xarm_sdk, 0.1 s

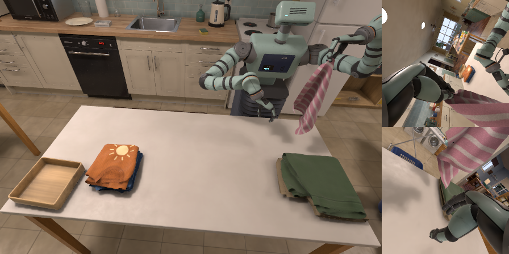R 541 -128 961, 8 11 -99, 60 79 14, 45, tips 13 11 105, 17 69 105, 3 68 105. L 552 24 1282, 37 -40 -84, 3 91 -42, 0, tips 11 -35 105, 18 -37 104, 3 -37 105. Base. Camera 1315 -473 1610, -72 -3 -70, -6 100 2
right.set_servo_cartesian([541.1, -128.4, 960.7, 172.1, 0.0, 142.9])
right.set_gripper_position(478)
right.move_thumb(12.7, 10.5, 104.6)
right.move_index(17.5, 68.5, 105.3)
right.move_middle(3.0, 68.4, 105.2)
left.set_servo_cartesian([551.8, 24.0, 1282.3, -153.4, 20.1, -171.8])
left.set_gripper_position(0)
left.move_thumb(11.1, -35.3, 104.5)
left.move_index(17.6, -37.4, 103.9)
left.move_middle(3.5, -36.7, 104.6)
base.move(0.0, 0.0, 0.0)

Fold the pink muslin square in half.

right.set_servo_cartesian([541.0, -128.3, 960.8, 172.1, 0.0, 142.9])
right.set_gripper_position(477)
right.move_thumb(12.7, 10.6, 104.7)
right.move_index(17.4, 68.5, 105.3)
right.move_middle(3.5, 68.9, 104.7)
left.set_servo_cartesian([551.3, 24.3, 1282.9, -152.9, 20.0, -171.7])
left.move_thumb(17.7, -69.4, 83.8)
left.move_index(14.7, -16.9, 91.3)
left.move_middle(4.7, -26.6, 97.9)
base.move(0.0, 0.2, 0.0)
